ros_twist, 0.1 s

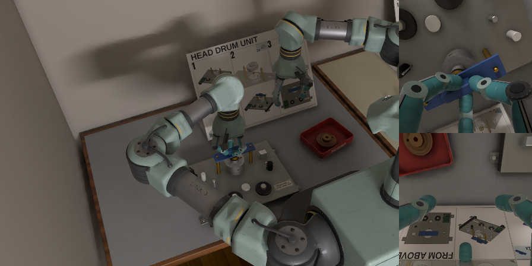R 571 -99 176, 0 0 -100, 54 84 0, 80, tips 0 -48 146, 42 24 146, -42 24 147. L 486 139 118, 1 0 -100, 5 100 0, 10, tips 0 13 145, 12 -6 144, -12 -6 144. Base. Camera -284 462 1066, 66 -20 -72, -38 -92 -9

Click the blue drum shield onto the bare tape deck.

right_twist: {linear: {x: 0.000, y: 0.000, z: 0.000}, angular: {x: 0.00, y: 0.00, z: 0.00}}
right_gripper: {position: 0.080}
right_thumb: {thumb_x: 0.000, thumb_y: 0.000, thumb_z: 0.000}
right_index: {index_x: 0.000, index_y: 0.000, index_z: 0.000}
right_middle: {middle_x: 0.000, middle_y: 0.000, middle_z: 0.000}
left_twist: {linear: {x: 0.002, y: 0.000, z: 0.033}, angular: {x: 0.00, y: 0.00, z: 0.00}}
left_gripper: {position: 0.015}
left_thumb: {thumb_x: 0.000, thumb_y: -0.019, thumb_z: -0.021}
left_index: {index_x: -0.020, index_y: 0.011, index_z: -0.026}
left_middle: {middle_x: 0.020, middle_y: 0.012, middle_z: -0.026}
cmd_vel: {linear: {x: 0.000, y: 0.000}, angular: {z: 0.00}}
